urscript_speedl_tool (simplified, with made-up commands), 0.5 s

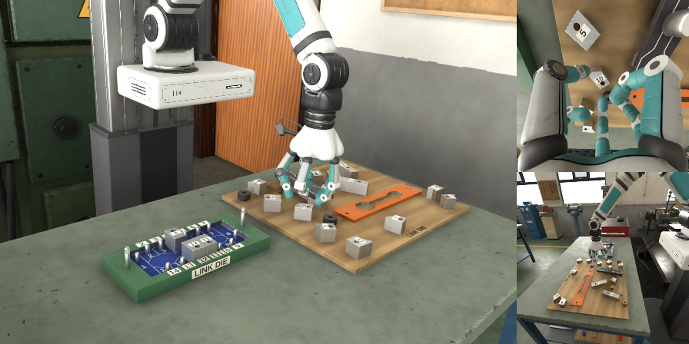R 133 390 883, 0 100 0, 99 0 -15, 40, tips 0 -44 147, 26 -8 108, 12 16 147, -12 16 147, -25 -9 108. Base. Camera 457, 2 36 93, 100 -6 0

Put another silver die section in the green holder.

speedl(in_tool([0.000, 0.003, 0.024, 0.00, 0.00, 0.02]), a=5)
rq_move(188)
set_thumb([0.000, 0.000, 0.000])
set_index([0.000, 0.000, 0.000])
set_middle([0.000, 0.000, 0.000])
set_ring([0.000, 0.000, 0.000])
set_little([0.000, 0.000, 0.000])
set_base([0.000, 0.000, 0.000])
